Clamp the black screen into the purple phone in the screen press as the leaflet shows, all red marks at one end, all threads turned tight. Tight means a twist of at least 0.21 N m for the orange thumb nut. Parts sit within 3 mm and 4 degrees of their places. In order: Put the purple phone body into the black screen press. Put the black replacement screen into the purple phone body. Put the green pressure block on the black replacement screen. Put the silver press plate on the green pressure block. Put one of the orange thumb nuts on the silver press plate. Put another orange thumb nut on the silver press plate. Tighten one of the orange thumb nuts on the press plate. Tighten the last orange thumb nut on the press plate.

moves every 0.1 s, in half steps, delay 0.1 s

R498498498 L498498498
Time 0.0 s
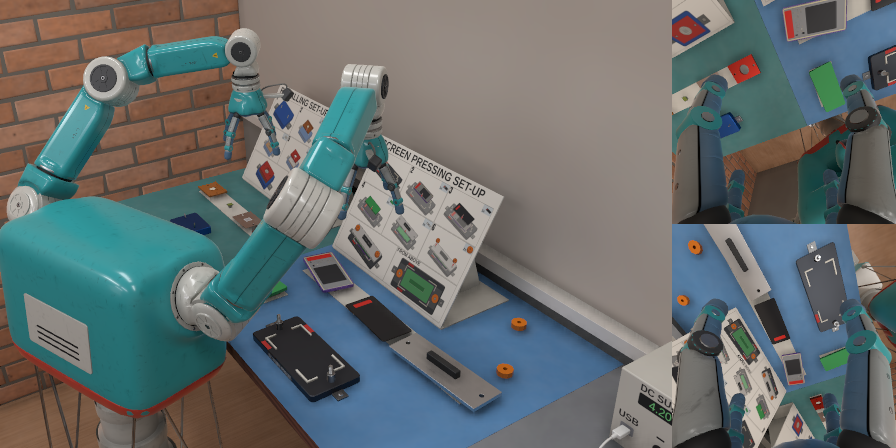C527 R511652565500600500419500559126t500427623i572500623m500572623r428500623e486625502 L450656645500600500581500441126t500573623i573500623m500427623r427500623e380618643

B499500502
B497500507
B495500516
R498496498 L498496498 B493500525
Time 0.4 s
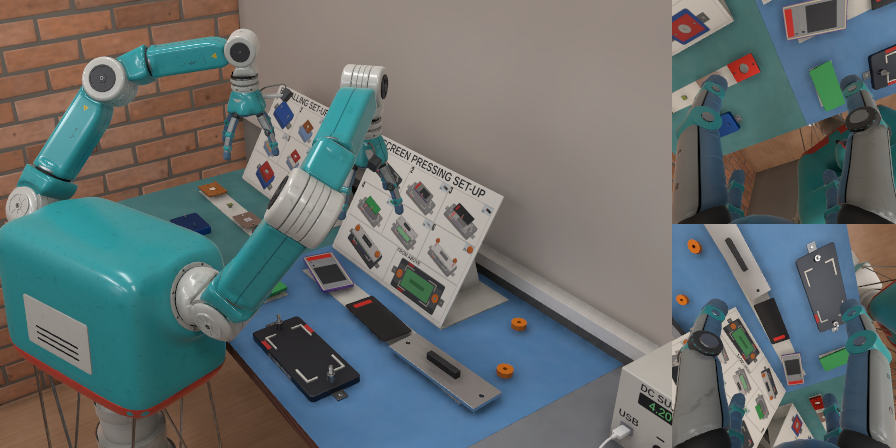C527 R510652566500600500418500558126t500427623i572500623m500572623r428500623e487625503 L449656645500600500582500442126t500573623i573500623m500427623r427500623e378618642

R498496500 B490501532
L498498500 B487501538
L498498500 B485502546
B482503555
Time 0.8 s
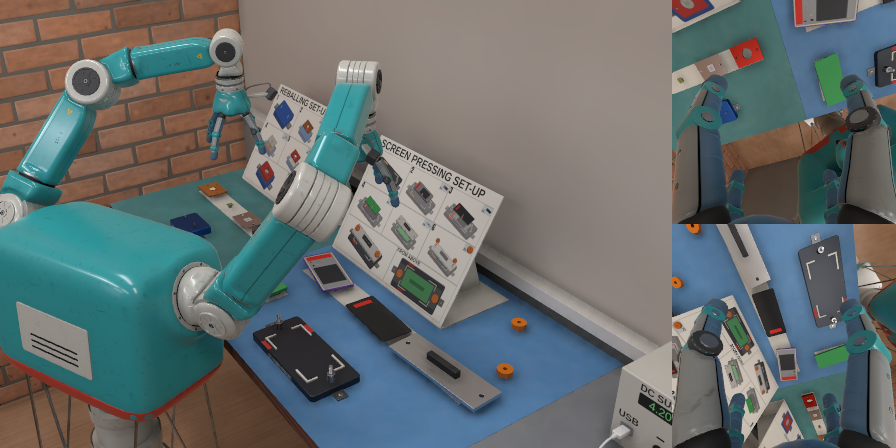C527 R507652573500600500413500550126t500427623i572500623m500572623r428500623e490625508 L438656646500600500587500450126t500573623i573500623m500427623r427500623e369618636

R500498502 B480504564
B479505575
L498498500 B477505585
L498498500 B475506596
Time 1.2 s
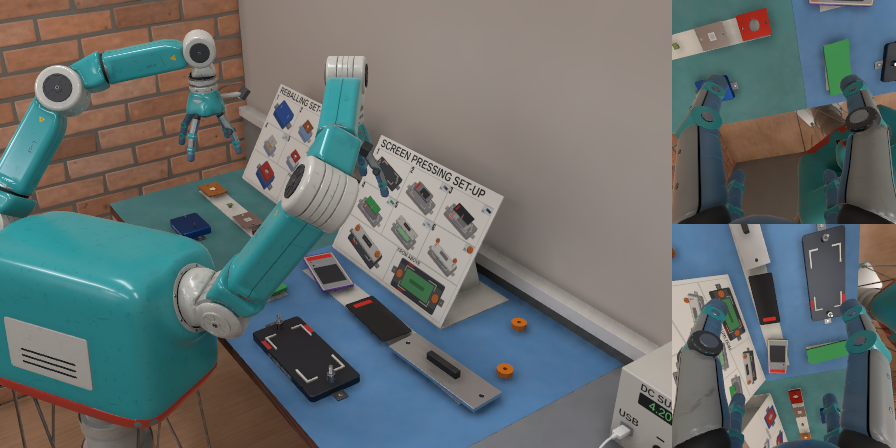C527 R501652583500600500407500537126t500427623i572500623m500572623r428500623e493625516 L423656645500600500593500463126t500573623i573500623m500427623r427500623e355618625

R498498498 B474507603
R498498502 B474508607
R498498502500498500500 L498498502500498500500 B473509610
R500498500 B472510614
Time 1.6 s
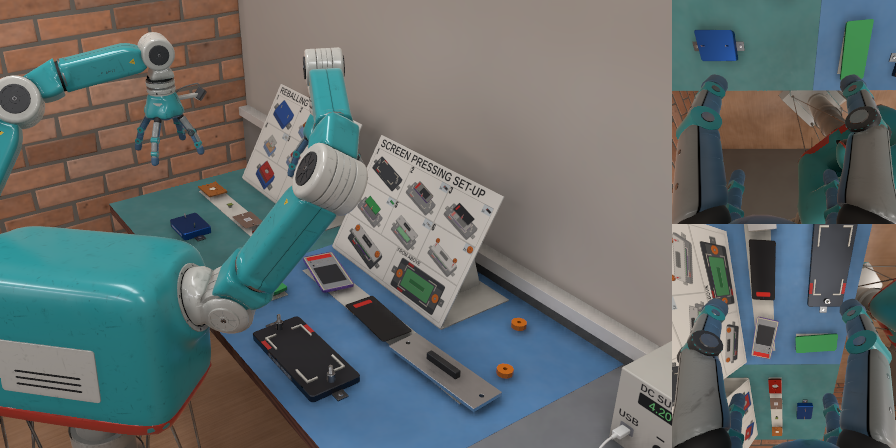C527 R490652598500600500401500515126t500427623i572500623m500572623r428500623e497624531 L399656641500600500599500485126t500573623i573500623m500427623r427500623e338618607

B471512614
B471514615
B470515614
B470517614
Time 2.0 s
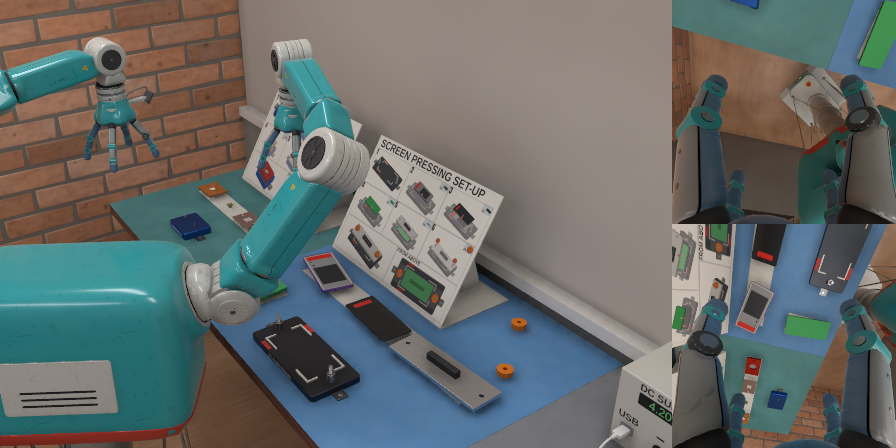C527 R473652613500600500400500490126t500427623i572500623m500572623r428500623e497624549 L375656632500600500599500510126t500573623i573500623m500427623r427500623e324618583

B471519611
B471521610
B472522608
B473524603
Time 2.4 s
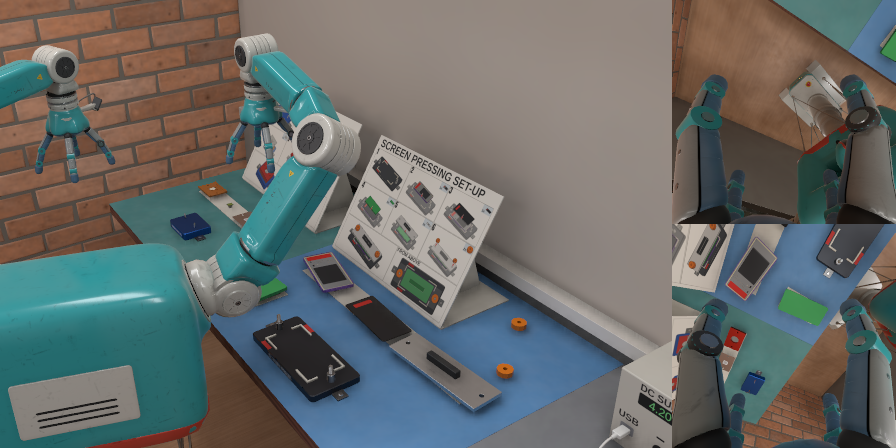C527 R455652622500600501405500467126t500427623i572500623m500572623r428500623e493624566 L355655618500600500594500533126t500573623i573500623m500427623r427500623e317618559

B474527599
B474528595
B476530589
B478532582
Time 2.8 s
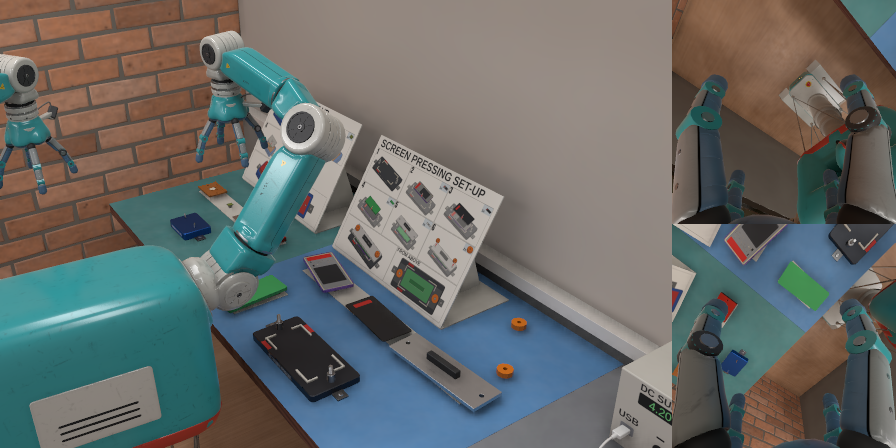C527 R439652627500600501413500450126t500427623i572500623m500572623r428500623e486624579 L342655605500600500587500550126t500573623i573500623m500427623r427500623e315618540

R500498500 B480533577
B482535570
R502498498 B485536563
L502498500 B488537555
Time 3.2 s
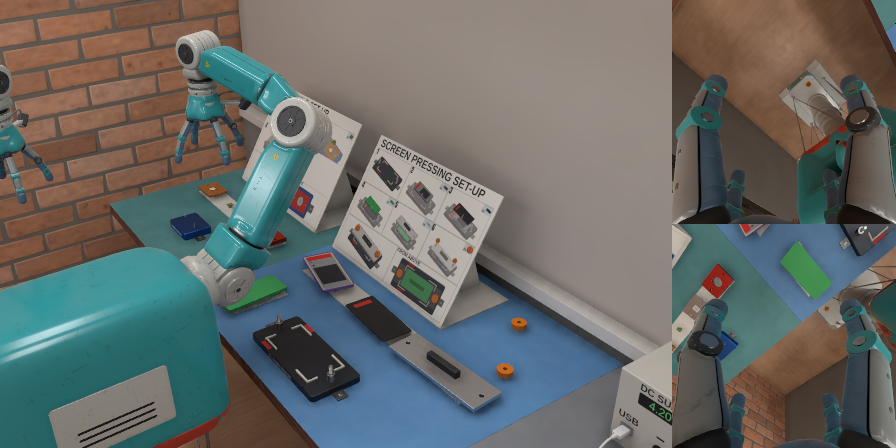C527 R429652628500600501420500440126t500427623i572500623m500572623r428500623e481624587 L335655594500600500580500560126t500573623i573500623m500427623r427500623e316618526

R502498500500502500500 L502498500500502500500 B491538548
L502498500 B495539541
B498540531
R498498500 B497541510
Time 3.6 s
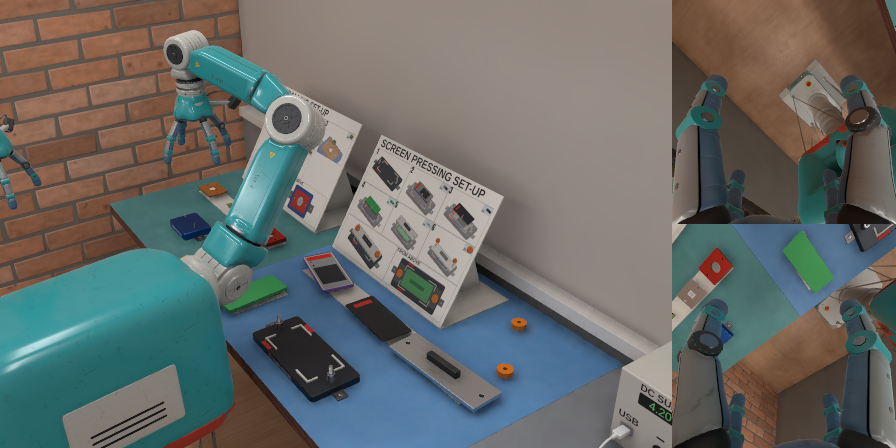C527 R423651629500600501424500436126t500427623i572500623m500572623r428500623e478624591 L331655589500600500576500565126t500573623i573500623m500427623r427500623e317618520

R504498500 B492541492
L512494495 B486540487
B481538480
R500498498 L500498500 B476537470
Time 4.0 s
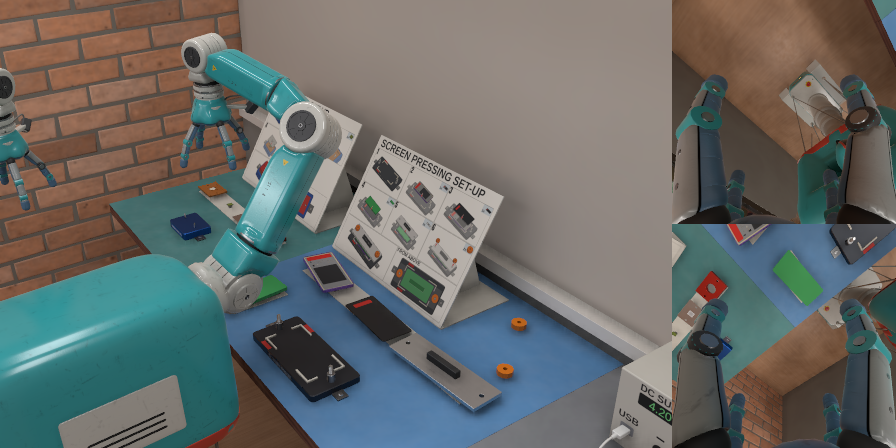C527 R439651618500600501417500444126t500427623i572500623m500572623r428500623e490625574 L344655588500600500583500557126t500573623i573500623m500427623r427500623e322618521

B472536460
L504496496 B468534454
B465531449
R502498500 B463529445
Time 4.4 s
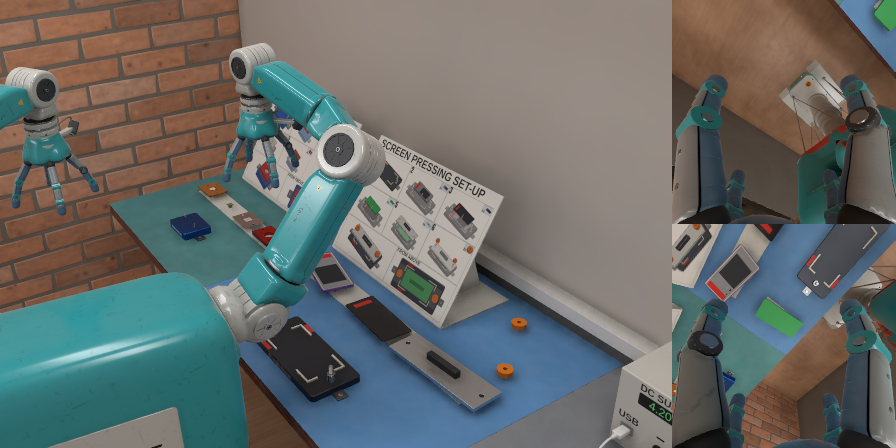C527 R467652594500600501408500461126t500427623i572500623m500572623r428500623e509625541 L368656583500600500592500540126t500573623i573500623m500427623r427500623e334618521

B462526443
B461523444
B462520448
L500498502 B464518452
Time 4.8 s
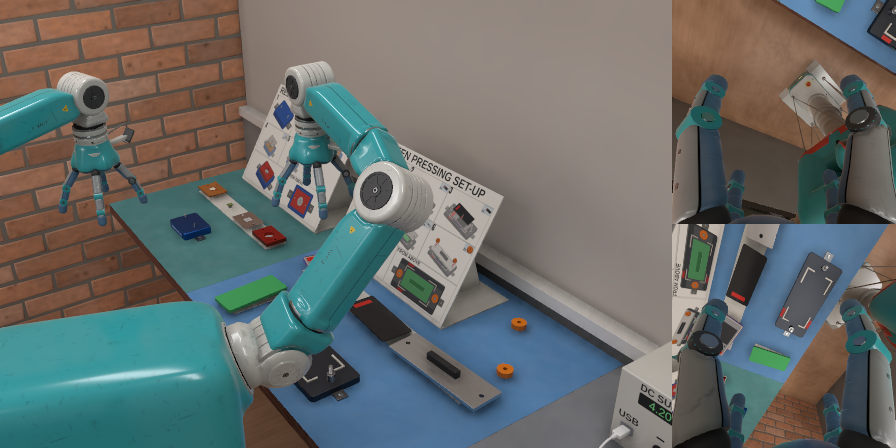C527 R493652560500600501402500482126t500427623i572500623m500572623r428500623e522625500 L393656571500600500598500519126t500573623i573500623m500427623r427500623e346618519

B468515459
B472513467
B476511478
R498498502 B482510489
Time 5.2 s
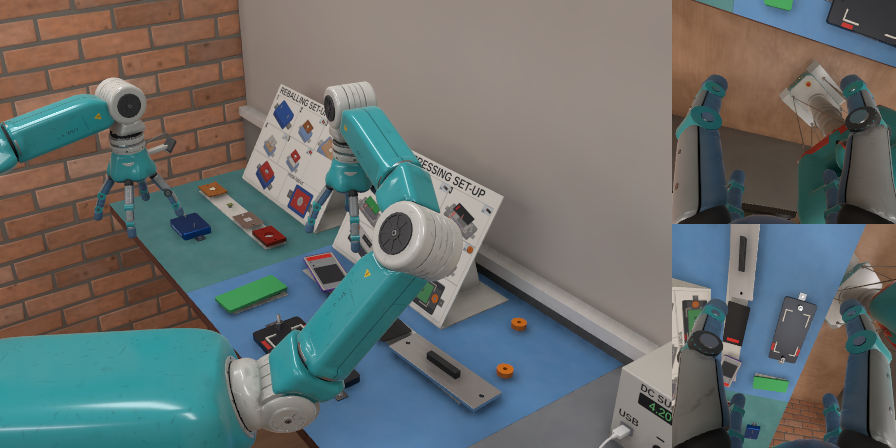C527 R506651535500600501400500497126t500427623i572500623m500572623r428500623e526625471 L409655561500600500600500504126t500573623i573500623m500427623r427500623e355618516

B488508499
hold
L498498500
hold
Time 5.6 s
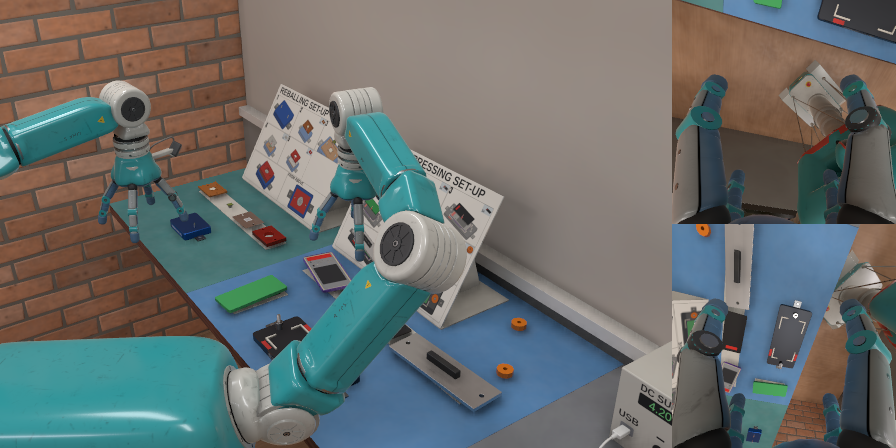C527 R506652533500600500400500497126t500427623i572500623m500572623r428500623e526625468 L409656559500600500600500504126t500573623i573500623m500427623r427500623e355618514

hold
hold
R500498500
hold
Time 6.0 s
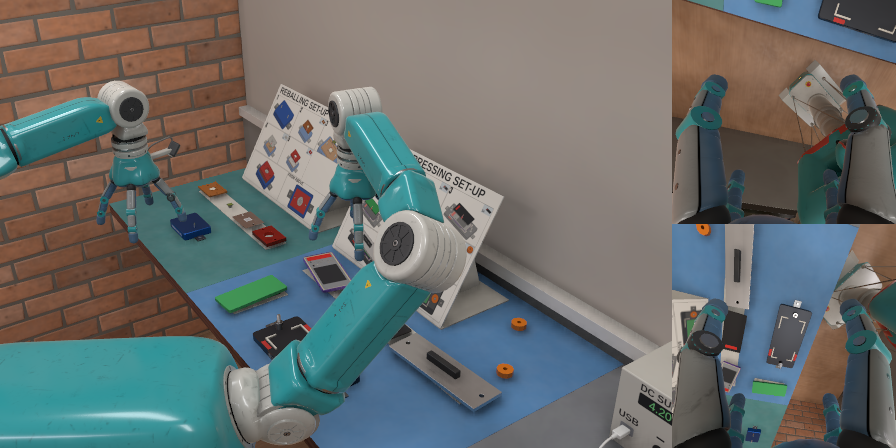C527 R506652533500600500400500497126t500427623i572500623m500572623r428500623e525625468 L409656559500600500600500504126t500573623i573500623m500427623r427500623e355618513

hold
hold
B501500498
B504500492
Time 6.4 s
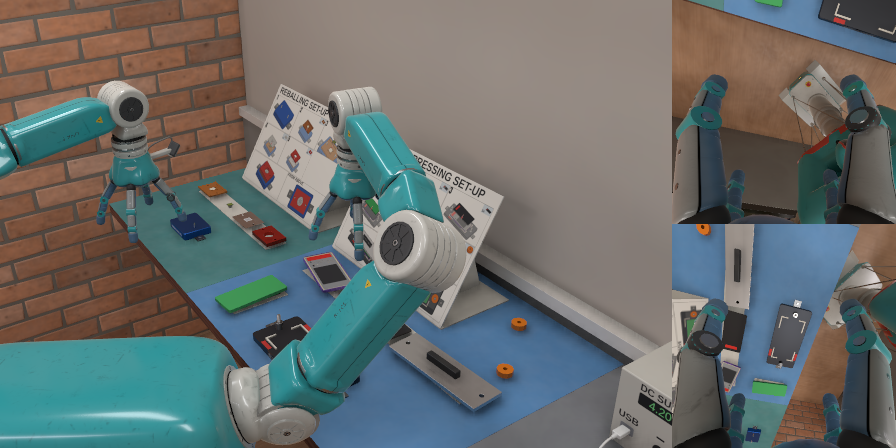C527 R506651533500600501400500497126t500427623i572500623m500572623r428500623e525625469 L409655559500600500600500504126t500573623i573500623m500427623r427500623e355618514

B508500480
R500498498 B513499464
B518498448
R504498498 L504498498 B523497440
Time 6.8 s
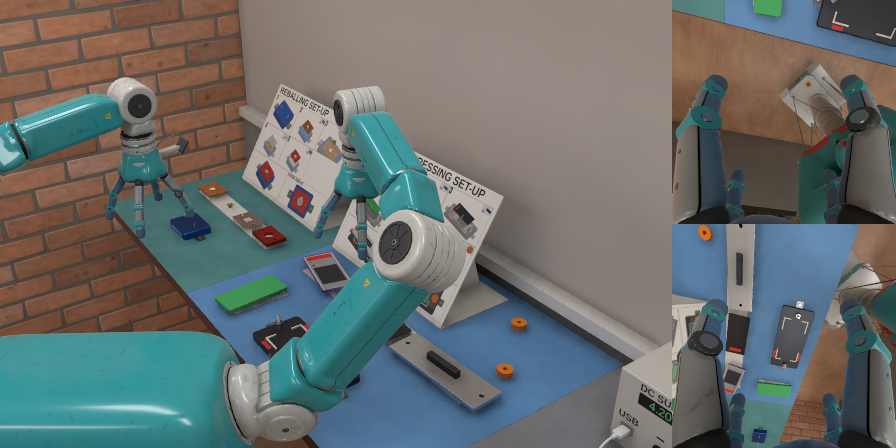C527 R511651532500600501400500504126t500427623i572500623m500572623r428500623e526625466 L416655564500600500600500497126t500573623i573500623m500427623r427500623e359618523

B528495433
R500498500 B533494425
L502498500 B536491424
L502498500 B539489429
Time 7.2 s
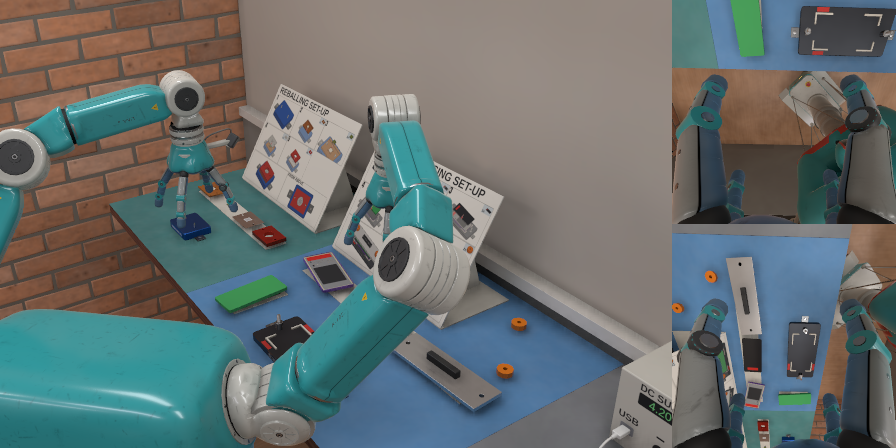C527 R524651520500600500404500526126t500427623i572500623m500572623r428500623e524625452 L439655573500600500597500474126t500573623i573500623m500427623r427500623e374618546

B540487437
B539486442
B538484442
B537482447
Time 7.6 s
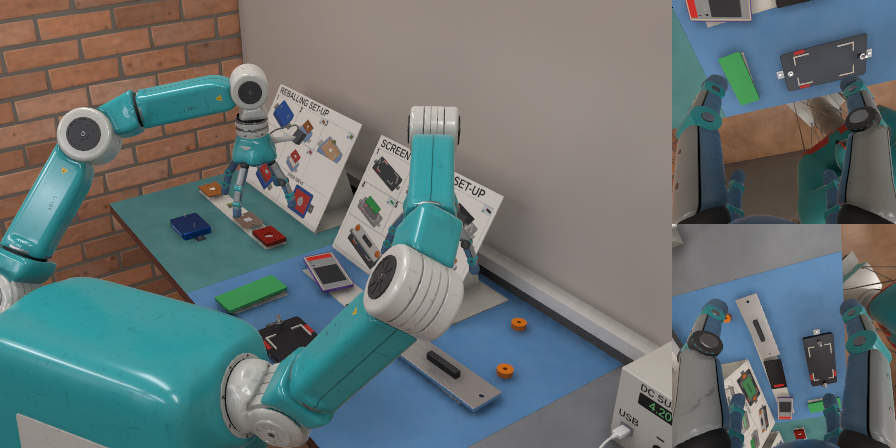C527 R536651507500600500413500549126t500427623i572500623m500572623r428500623e520625442 L467655579500600500588500452126t500573623i573500623m500427623r427500623e397618568

B535480453
B531479457
B526478466
R500498498 B521476477
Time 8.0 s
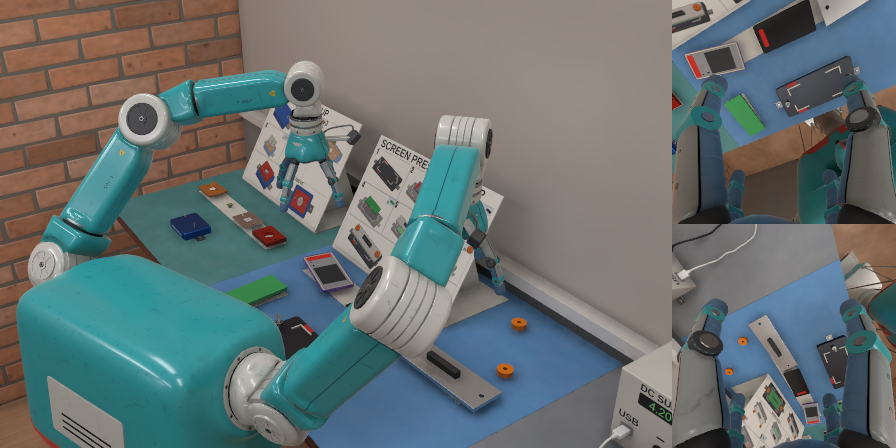C527 R544652497500600500423500564126t500427623i572500623m500572623r428500623e516625436 L489656580500600500577500436126t500573623i573500623m500427623r427500623e418618583

R500498500 B516474486
B511473497
R498496500 B504472509
L496496498
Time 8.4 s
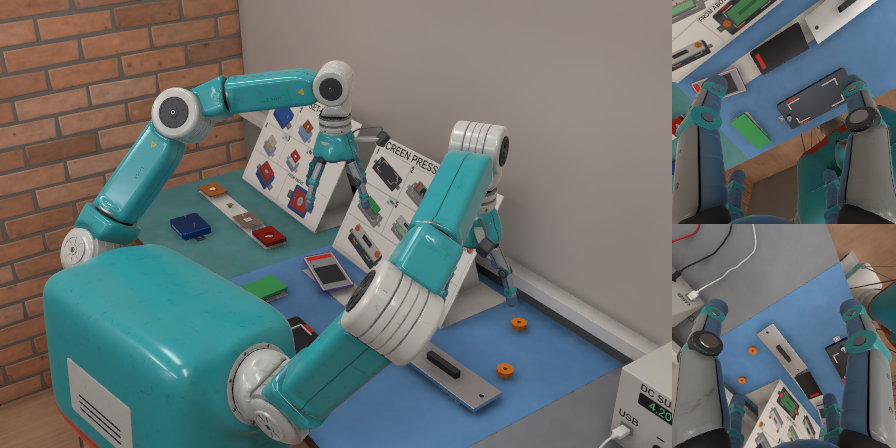C527 R548652495500600500427500568126t500427623i572500623m500572623r428500623e515625436 L497656582500600500573500432126t500573623i573500623m500427623r427500623e427618588

hold
hold
hold
hold
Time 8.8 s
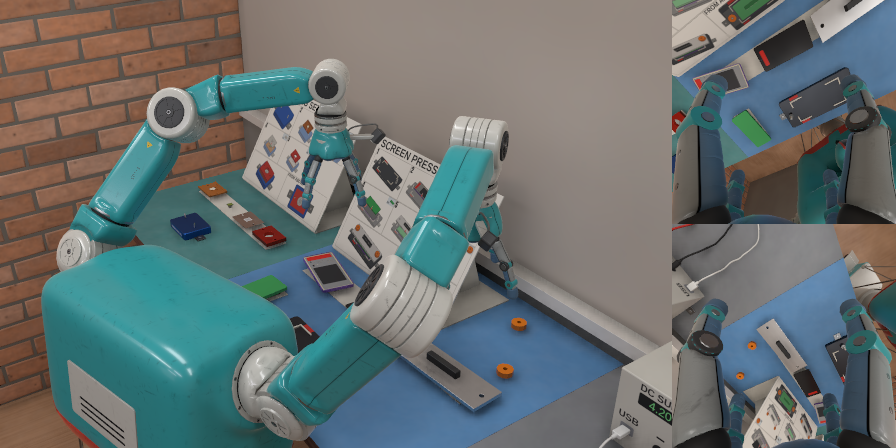C527 R548652497500600500426500567126t500427623i572500623m500572623r428500623e517625437 L496655583500600500575500433126t500573623i573500623m500427623r427500623e425618588

hold
hold
hold
B500500500
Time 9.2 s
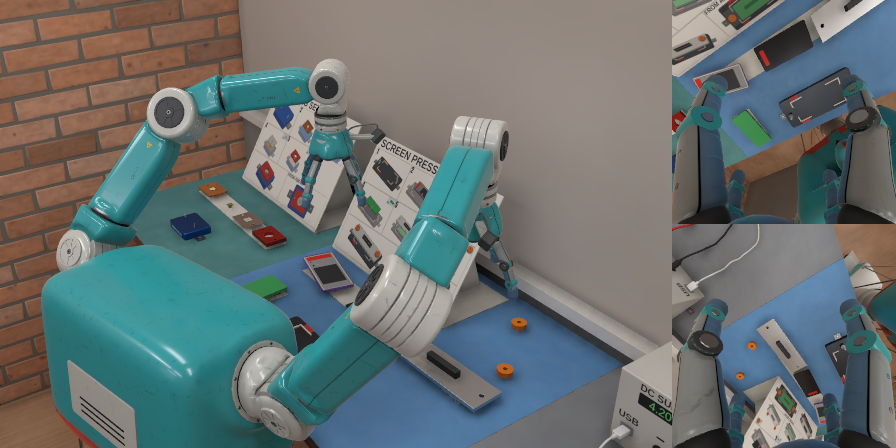C527 R548652497500600500426500567126t500427623i572500623m500572623r428500623e517625437 L496656583500600500575500433126t500573623i573500623m500427623r427500623e425618588

B500500495
B497500481
B496500473
L495492490 B497498478
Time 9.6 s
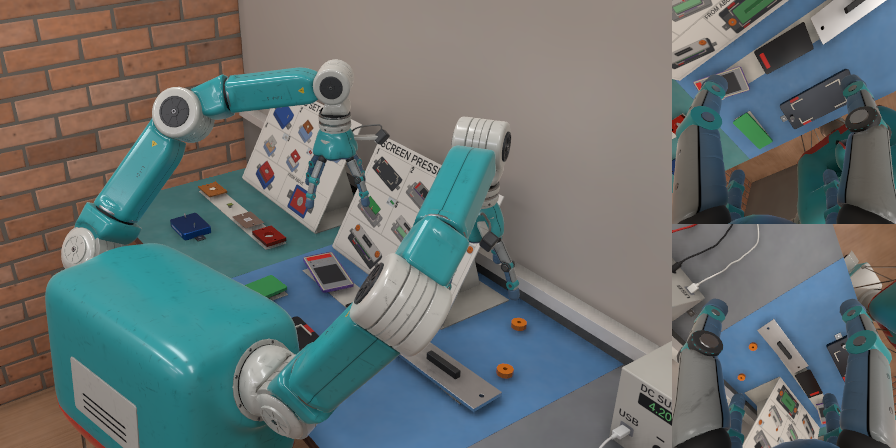C527 R547651494500600500428500569126t500427623i572500623m500572623r428500623e514625435 L498655581500600500572500431126t500573623i573500623m500427623r427500623e428618589

L500498502
hold
hold
hold
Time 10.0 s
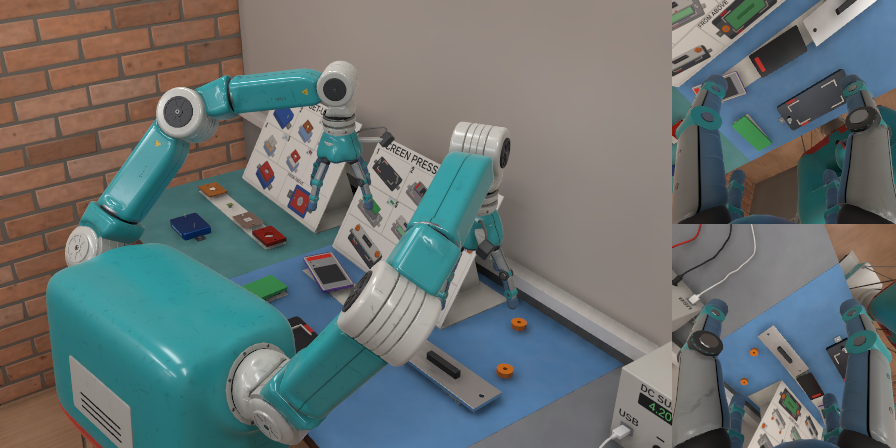C527 R547652492500600500429500571126t500427623i572500623m500572623r428500623e513625433 L499656580500600500571500430126t500573623i573500623m500427623r427500623e429618588

hold
hold
hold
hold
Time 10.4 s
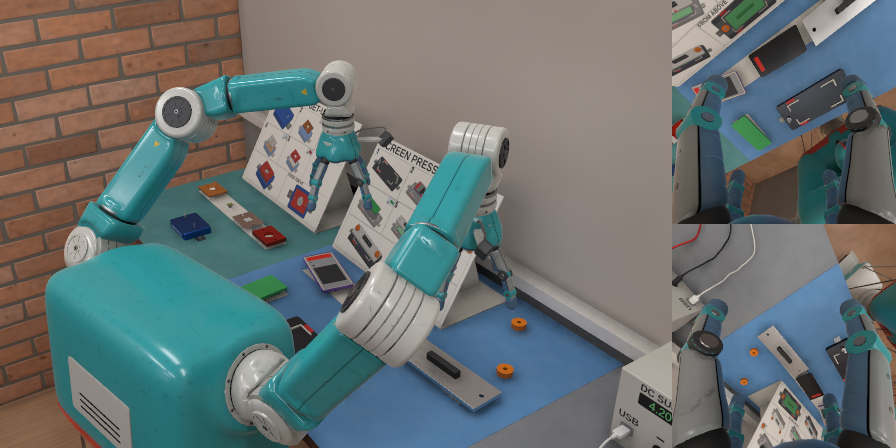C527 R547652492500600500429500571126t500427623i572500623m500572623r428500623e513625433 L499655580500600500571500430126t500573623i573500623m500427623r427500623e429618588

hold
hold
Li501500500r499500500 B500500500
Li507500497r493500497
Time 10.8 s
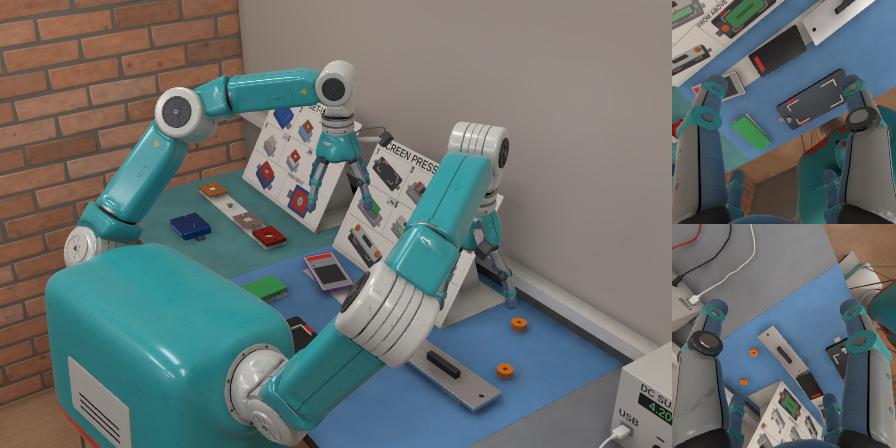C527 R547652492500600500429500571126t500427623i572500623m500572623r428500623e513625433 L499655580500600500571500430126t500573623i573500623m500427623r427500623e429618588

Li513500493r487500493
Li519500488r481500488
hold
Li511500492r489500492
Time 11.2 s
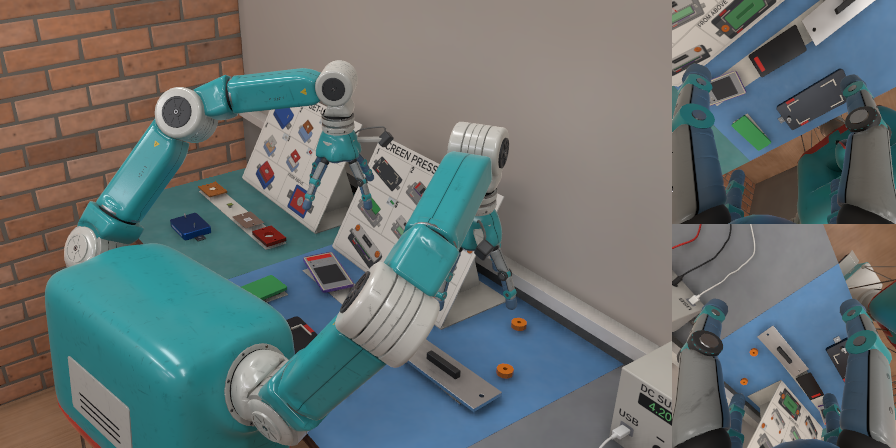C527 R546652492500600500429500571126t500427623i572500623m500572623r428500623e513625433 L499655580500600500571500430126t500573623i590500613m500427623r410500613e429618588

Li506500495r494500495
hold
hold
Ri501500499r499500499
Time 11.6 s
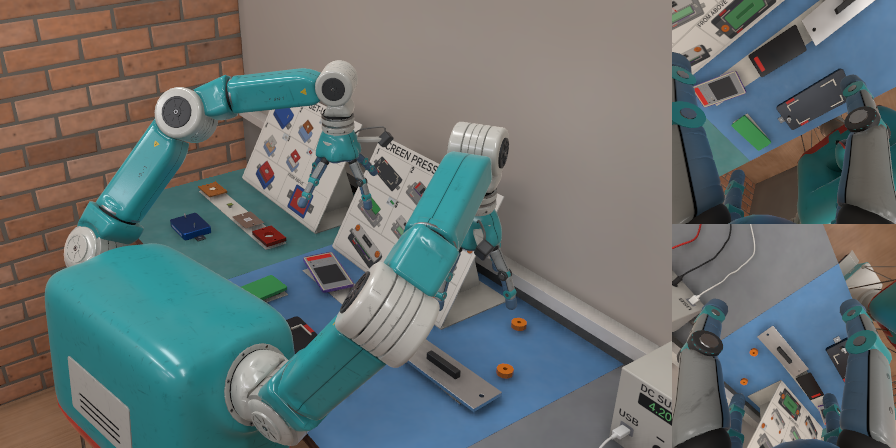C527 R546652491500600500429500571126t500427623i572500623m500572623r428500623e513625433 L499655580500600500571500430126t500573623i596500609m500427623r404500609e429618588

Ri507500497r493500497
Ri512500494r488500494
Ri519500489r481500489
hold
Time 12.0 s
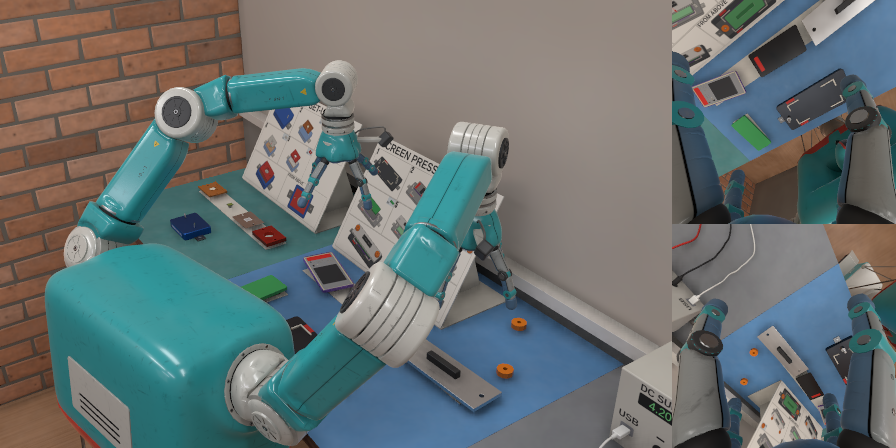C527 R546652491500600500429500571126t500427623i584500618m500572623r416500618e513625433 L499655580500600500571500430126t500573623i596500609m500427623r404500609e429618588

Ri511500492r489500492
Ri507500494r493500494
hold
hold
